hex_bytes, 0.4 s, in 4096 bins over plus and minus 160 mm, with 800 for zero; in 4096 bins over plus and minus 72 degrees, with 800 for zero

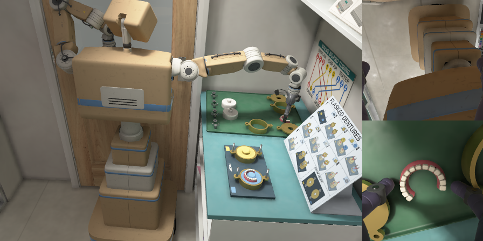R 585 870 1319, -1 100 0, 44 0 90, 69, tips 0 -43 146, 0 43 147. L -338 724 1466, 0 100 0, 100 0 -7, 126, tips 0 75 146, 0 -74 147. Base. Camera 895, 2 57 82, 100 -4 0

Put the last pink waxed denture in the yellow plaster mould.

8007FA82A8008008008268008468008007A87FF800800800800800800000800800800800800800800800800
